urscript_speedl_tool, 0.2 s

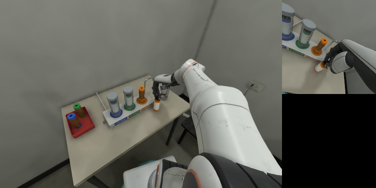R 114 467 505, -3 100 6, -44 -7 89, 4, tips 20 55 176, 34 80 178, 8 80 177, -14 61 80, -31 60 72. Camera 609, 0 67 75, 100 0 0

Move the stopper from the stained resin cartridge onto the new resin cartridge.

speedl(in_tool([0.001, -0.002, 0.021, 0.00, 0.00, 0.00]), a=5)
rq_move(255)
set_thumb([0.000, 0.000, 0.000])
set_index([0.000, 0.000, 0.000])
set_middle([0.000, 0.000, 0.000])
set_ring([0.000, 0.000, 0.000])
set_little([0.000, 0.000, 0.000])
